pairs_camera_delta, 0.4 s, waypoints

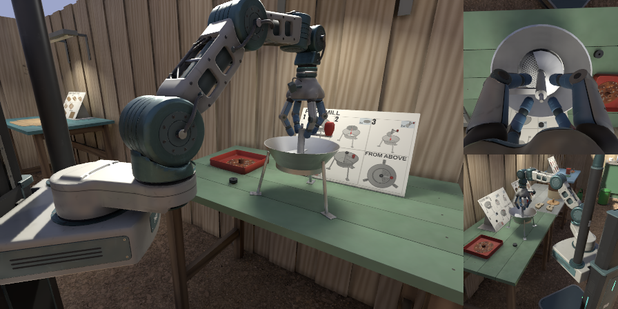R 224 -76 749, 1 96 29, -12 -28 95, 52, tips 0 -36 157, 35 0 157, 0 35 157, -34 0 157. Base. Camera 373, -1 -96 -29

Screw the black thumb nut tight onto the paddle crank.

position x=-22 y=-69 z=-9 rotation rx=+0.1 ry=-9.9 rz=-2.9 grip=+34 thumb thumb_x=+0 thumb_y=-17 thumb_z=+0 index index_x=+17 index_y=+0 index_z=+0 middle middle_x=+0 middle_y=+18 middle_z=+0 ring ring_x=-18 ring_y=+0 ring_z=+0 | base forward=+0 left=+0 turn_left=+0.0
